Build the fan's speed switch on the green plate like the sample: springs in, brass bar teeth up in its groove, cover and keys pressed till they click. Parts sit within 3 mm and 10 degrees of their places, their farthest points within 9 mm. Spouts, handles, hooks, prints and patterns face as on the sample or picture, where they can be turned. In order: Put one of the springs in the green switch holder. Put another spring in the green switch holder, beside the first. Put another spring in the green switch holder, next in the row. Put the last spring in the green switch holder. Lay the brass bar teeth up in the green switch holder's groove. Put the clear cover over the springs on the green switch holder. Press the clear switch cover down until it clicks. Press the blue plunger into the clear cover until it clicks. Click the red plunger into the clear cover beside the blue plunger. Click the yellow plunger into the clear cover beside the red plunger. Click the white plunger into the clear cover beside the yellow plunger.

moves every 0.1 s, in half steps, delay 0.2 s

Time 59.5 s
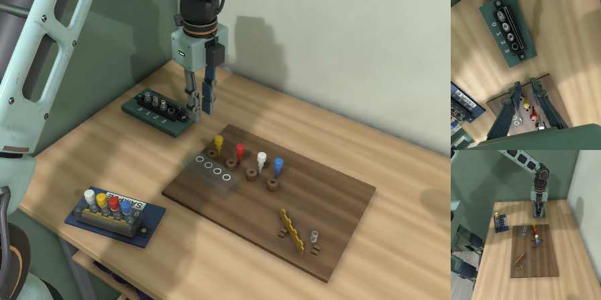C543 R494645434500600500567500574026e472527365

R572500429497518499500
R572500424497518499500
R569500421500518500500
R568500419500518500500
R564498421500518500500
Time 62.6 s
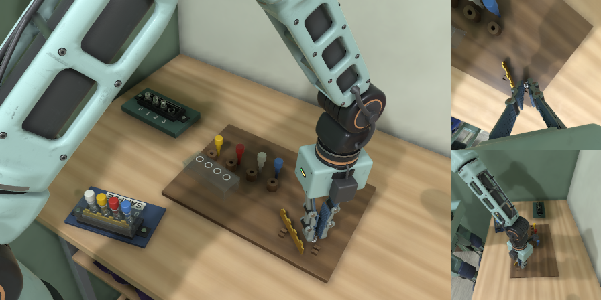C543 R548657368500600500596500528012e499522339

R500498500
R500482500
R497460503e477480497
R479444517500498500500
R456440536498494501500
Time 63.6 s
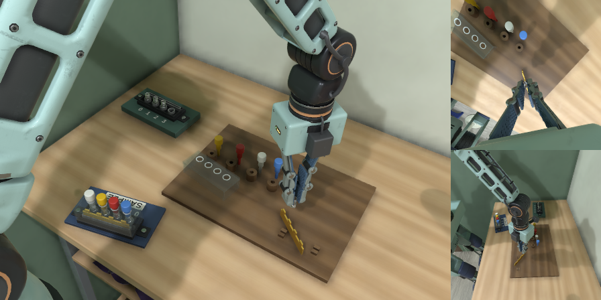C543 R538644376501600498594500535009e485514340

R427500570496482500500
R426500572497482497500
R429500573497480497500
R430500575497480497500
R431502579497482499500
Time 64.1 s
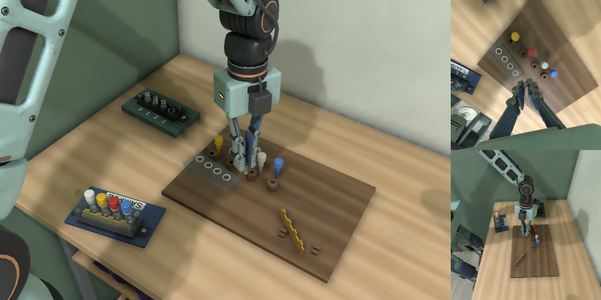C543 R514643397504600493585500552009e475514348

R436502579497482499500
R436502581497482497500
R439500582497482497500
R440500584498480496500
R442502585498480496500e464544548
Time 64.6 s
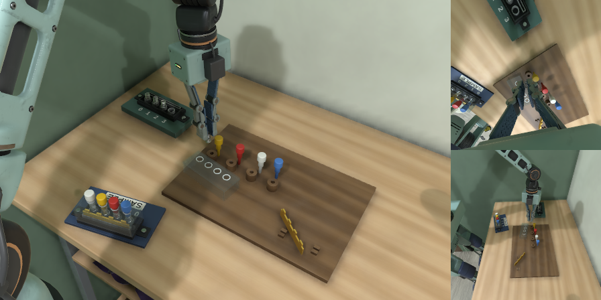C543 R496643418508599491575500566009e467520360

R443502587498482494500
R448506583498482496500
R452508577498482496500
R464514559499486498500
R475516539499490498500
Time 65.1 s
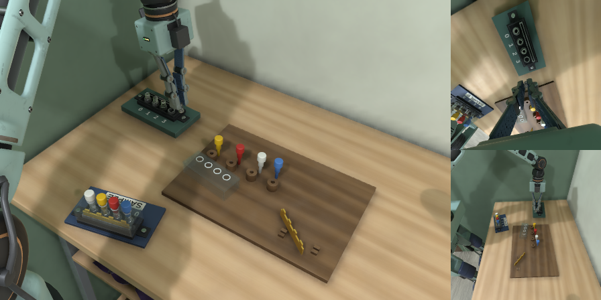C543 R480643442514598489562500579009e458534373

R492510516
hold
hold
hold
R500516500
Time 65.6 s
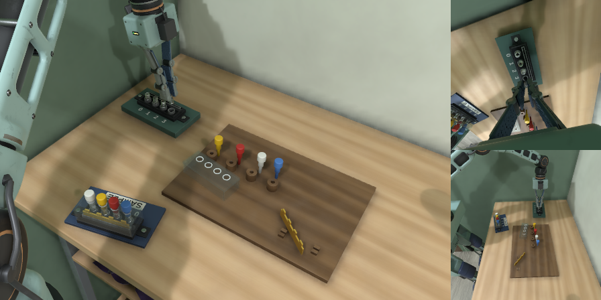C543 R474646451516598489556500583009e455542379

R500530500
R500530500
R500522500
R498514501503500503500
R499508503505500507500
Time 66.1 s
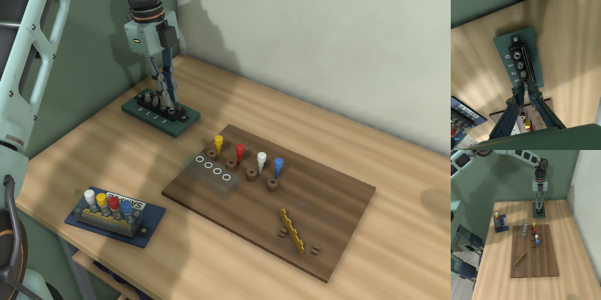C543 R474651451516598489556500583009e455544380

R500510500508500514500
R506506498511500517500
R505502496511500517500
R505504496510500513500
R504504498506500508500
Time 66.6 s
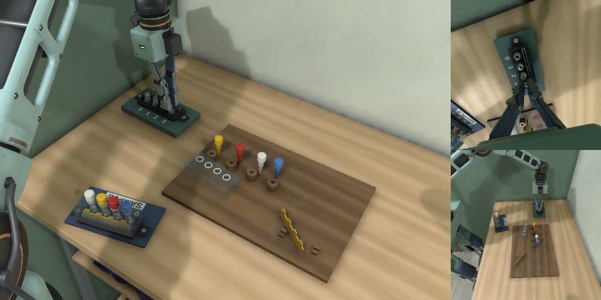C543 R474653450507600496556500583009e460541378

hold
hold
R500500500500500500500
hold
hold
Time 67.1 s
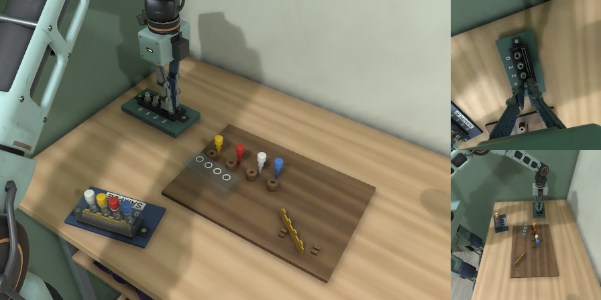C543 R475653450500600500556500583009e465539375

hold
R500500500500500500540
R500502500500500500540
R500502500500500500540
R500502500500500500540
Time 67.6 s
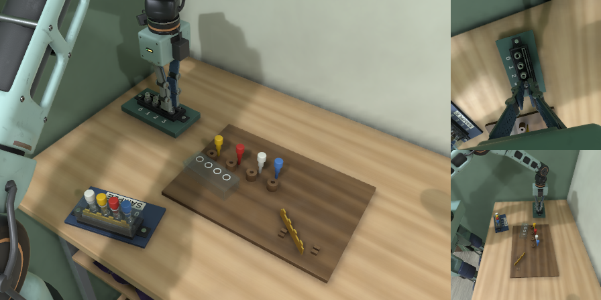C543 R475653450500600500555500583016e465539375

R500500500500500500540
R500500500500500500540
R500500500500500500540
R500500500500500500530
hold
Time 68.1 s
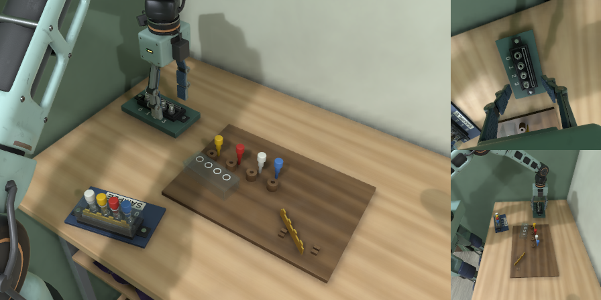C543 R475653450500600500555500583085e465539375

hold
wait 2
R500498500
hold
R502496499
R506484493
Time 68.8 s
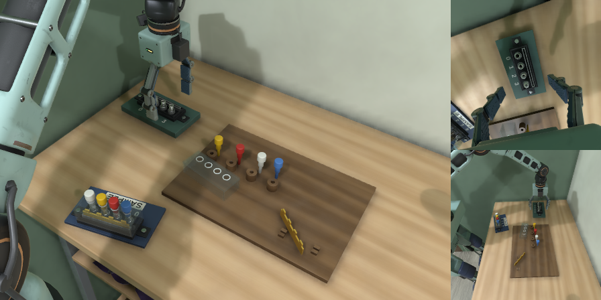C543 R475653450500600500555500583108e465539375

R512470486500502500500
R531472461500516500500
R552482433500534500500
R565490416500550500500
R566496414498564501500
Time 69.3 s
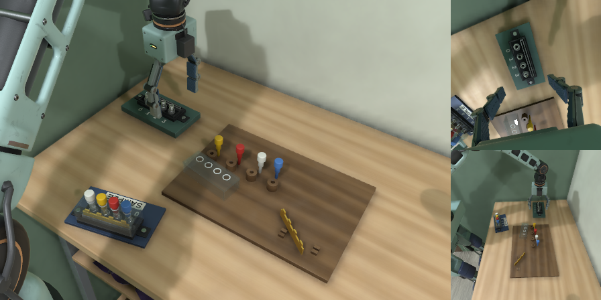C543 R480648444500600500563499578108e466534371

R568500413498572501500
R568500413498572501500
R570498412500572500500
R568498413499572498500
R568500413497570499500
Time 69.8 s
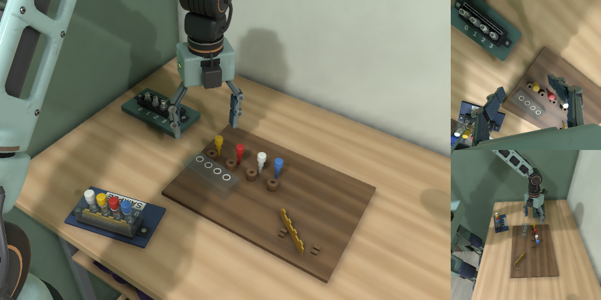C543 R497647422500600500595500533108e470522360

R566500414498570501500
R570500412500572500500
R568498413500572500500
R566500414498570501500
R568502413497570499500
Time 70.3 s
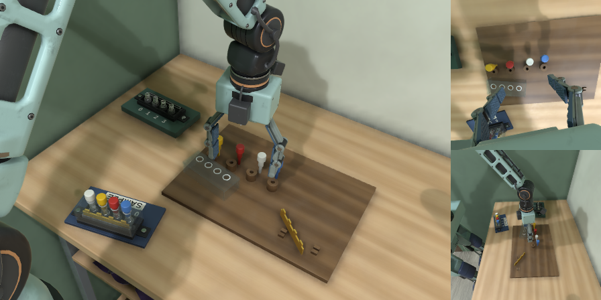C543 R517647396500600501591500458108e474516351

R564506415499570498500e517502493
R562510420499568498500
R549518436497556499500
R531526461500540500500
R515520483500520500500
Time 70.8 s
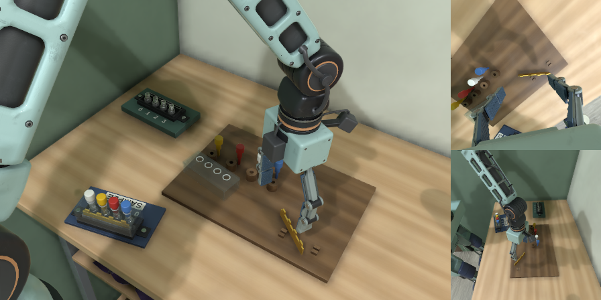C543 R535649373500600500546500411108e479516347

hold
R500500500499500498500
hold
hold
R496514502
